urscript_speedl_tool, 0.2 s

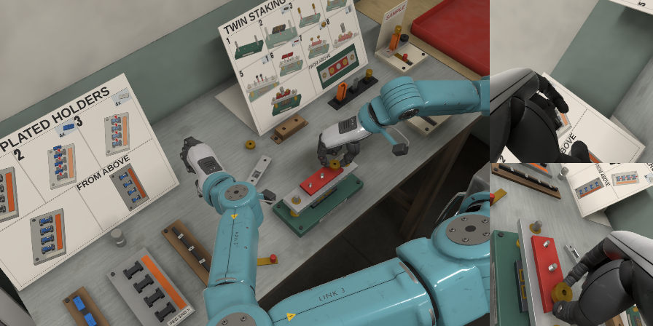R 181 894 656, 0 100 0, -100 0 8, 10, tips 13 28 124, 17 62 125, 7 44 73. L -127 834 594, -42 84 35, 35 50 -79, 27, tips 16 -18 106, 16 -76 108, 6 -43 74. Base. Camera 1006, -2 81 59, 100 2 0

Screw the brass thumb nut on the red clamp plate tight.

speedl(in_tool([0.000, 0.000, 0.000, 0.00, 0.00, 0.00]), a=5) # right
rq_move(219) # right
set_thumb([-0.015, -0.072, 0.015]) # right
set_index([-0.013, 0.072, 0.014]) # right
set_middle([0.000, 0.000, 0.000]) # right
speedl(in_tool([0.000, 0.000, 0.000, 0.00, 0.00, 0.00]), a=5) # left
rq_move(184) # left
set_thumb([0.000, 0.000, 0.000]) # left
set_index([0.000, 0.000, 0.000]) # left
set_middle([0.000, 0.000, 0.000]) # left
set_base([0.000, 0.000, 0.00])
